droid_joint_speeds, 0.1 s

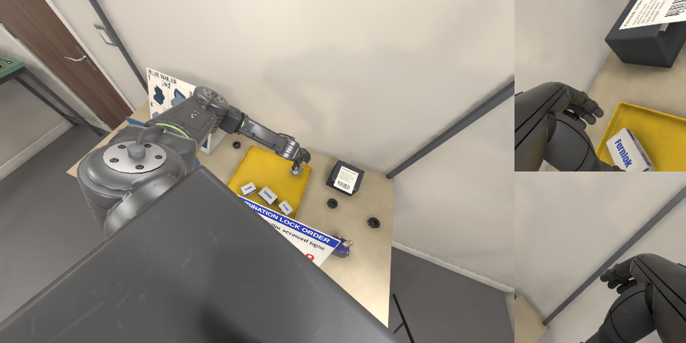R joints 36 72 -20 117 80 -54 5, 521 -281 1305, 29 18 -94, 81 47 34, 81, tips 13 -10 103, 18 89 104, 3 90 105, -11 90 102, -24 88 86. L joints 62 41 -105 86 25 -34 71, 541 176 939, 0 0 -100, -97 26 0, 62, tips 12 -2 105, 17 -77 106, 4 -77 106, -10 -78 102, -24 -79 90. Torso joints 946. Base. Head 42 60. Camera 104 44 1599, 37 33 -87, 67 -75 0

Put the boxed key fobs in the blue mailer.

[0.00, 0.00, 0.00, 0.00, 0.00, 0.00, 0.00, 0.00, 0.000, 0.000, 0.000, 0.000, 0.000, 0.000, 0.000, 0.000, 0.000, 0.000, 0.000, 0.000, 0.000, 0.000, 0.000, -0.20, -0.15, 0.06, -0.32, -0.14, 0.16, 0.05, 0.12, 0.000, 0.000, 0.000, 0.000, 0.000, 0.000, 0.000, 0.000, 0.000, 0.000, 0.000, 0.000, 0.000, 0.000, 0.000, 0.000, 0.000, 0.000, 0.00, 0.00, 0.00]
